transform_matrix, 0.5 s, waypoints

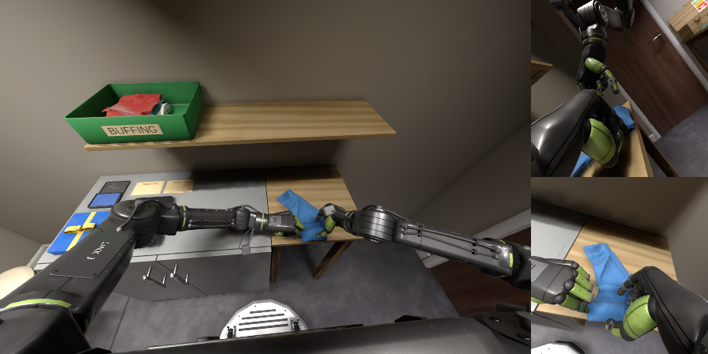R 362 -211 880, -4 35 -93, 97 -22 -13, 29, tips 15 17 124, 15 77 126, 6 43 74, -10 40 66, -22 39 59. L 360 -150 823, -9 -66 -75, 11 74 -66, 0, tips 21 -44 80, 18 -47 124, 6 -43 74, -10 -40 66, -22 -38 60. Base. Camera 101 -8 1441, 66 -5 -75, -8 -100 0
right matrix: 0.251 0.967 -0.042 0.362 0.909 -0.220 0.354 -0.211 0.333 -0.127 -0.934 0.880; gripper: 0.029; thumb: 0.015 0.017 0.124; index: 0.015 0.077 0.126; middle: 0.006 0.043 0.074; ring: -0.010 0.040 0.066; little: -0.022 0.039 0.059
left matrix: -0.990 0.112 -0.086 0.360 0.141 0.741 -0.656 -0.150 -0.010 -0.662 -0.750 0.823; gripper: 0.000; thumb: 0.021 -0.044 0.080; index: 0.018 -0.047 0.124; middle: 0.006 -0.043 0.074; ring: -0.010 -0.040 0.066; little: -0.022 -0.038 0.060
base: 0.000 0.000 0.000

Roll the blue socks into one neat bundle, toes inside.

right matrix: 0.101 0.957 0.274 0.337 0.940 -0.181 0.289 -0.210 0.326 0.228 -0.917 0.884; gripper: 0.034; thumb: 0.015 0.013 0.124; index: 0.015 0.081 0.125; ring: -0.010 0.041 0.066; little: -0.021 0.039 0.059
left thumb: 0.021 -0.045 0.081; index: 0.018 -0.048 0.125; middle: 0.006 -0.044 0.074
